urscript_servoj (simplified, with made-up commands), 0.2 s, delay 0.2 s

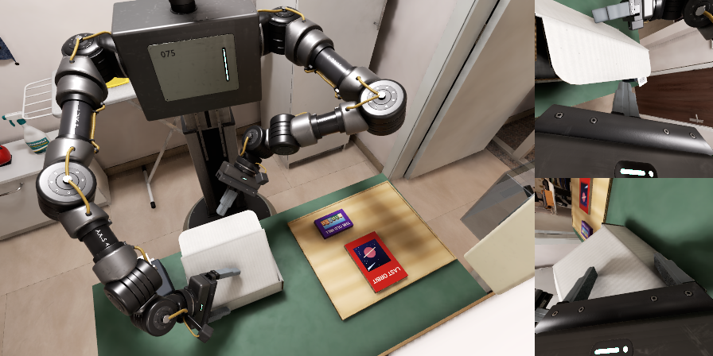R joints 82 11 -118 48 -29 55 -71, 624 -42 957, -23 73 -64, 59 -42 -69, 100. L joints 88 23 -116 133 -15 -54 -23, 439 -17 1052, 49 -65 -58, -26 -74 62, 0. Torso joints 836. Base. Camera 896 -3 1755, -59 15 -79, 26 96 -2
right: servoj([1.4266, 0.2000, -2.0557, 0.8366, -0.5003, 0.9680, -1.2375])
right: rq_move(23)
left: servoj([1.5421, 0.4090, -2.0277, 2.3238, -0.2672, -0.9438, -0.4076])
left: rq_move(255)
set_torso([0.836])
set_base([0.000, 0.000, 0.0000])

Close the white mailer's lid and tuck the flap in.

right: servoj([1.4252, 0.1910, -2.0591, 0.8265, -0.5007, 0.9690, -1.2369])
left: servoj([1.7684, 0.0541, -2.0742, 2.1502, -0.7071, -0.8820, 0.2090])
set_base([0.000, 0.000, -0.0002])
